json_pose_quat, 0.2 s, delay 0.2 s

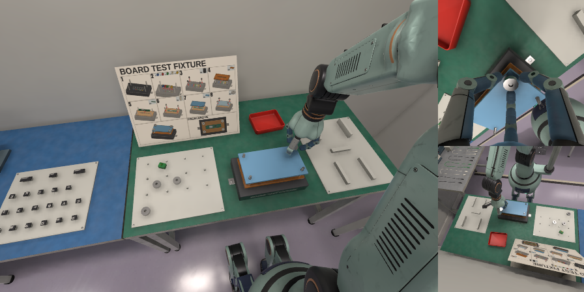R 357 -113 118, -1 0 -100, -99 -17 1, 35, tips 0 -26 147, 22 13 146, -22 13 147. Base. Head -10 56. Camera 50 198 643, 55 -10 -83, -17 -98 0
{"arm": {"position": [0.357, -0.113, 0.118], "rotation": [0.001, 0.765, -0.644, -0.004], "gripper": 0.035, "thumb": [0.000, -0.026, 0.147], "index": [0.022, 0.013, 0.146], "middle": [-0.022, 0.013, 0.147]}, "base": [0.000, 0.000, 0.000], "head": [-0.175, 0.976]}

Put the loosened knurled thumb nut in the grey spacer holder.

{"arm": {"rotation": [0.002, 0.766, -0.643, -0.003], "gripper": 0.026, "thumb": [0.000, -0.021, 0.147], "index": [0.018, 0.011, 0.146], "middle": [-0.018, 0.011, 0.147]}}
